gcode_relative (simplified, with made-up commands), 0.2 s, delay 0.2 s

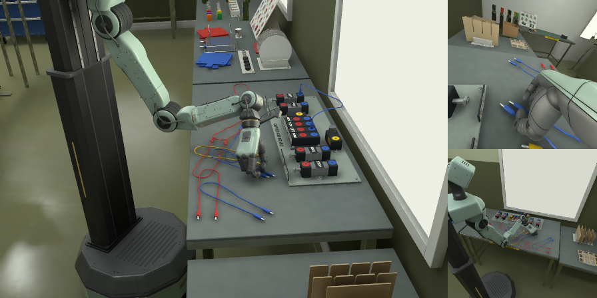R 668 -31 12, 32 0 -95, -2 -100 0, 11, tips 22 35 128, 23 78 130, 8 52 90, -13 48 79. Base. Camera 1178 -1266 906, -40 76 -51, 89 45 -4

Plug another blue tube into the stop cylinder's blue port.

G91 G1 X1.5 Y0.1 Z-5.1 A0.0 B0.0 C0.0 S5.4
M100 (thumb) 0.0 5.2 -0.5
M100 (index) 0.0 -5.1 0.1
